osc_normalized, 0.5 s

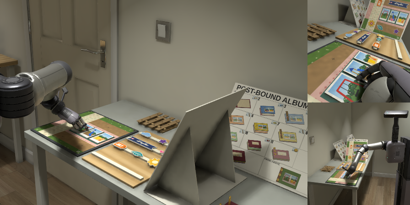R 572 -49 821, 53 -21 -82, -36 -93 0, 36, tips 13 5 105, 13 69 106, 5 37 60, -8 34 54. Base. Camera -723 -888 1509, 87 35 -35, 38 -92 3

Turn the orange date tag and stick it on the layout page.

[-0.110, -0.234, 0.218, 0.000, 0.000, 0.000, -0.11, 0.000, 0.000, 0.004, 0.002, 0.006, -0.004, 0.000, -0.002, 0.006, 0.000, 0.000, 0.000, 0.000, 0.000, 0.000]
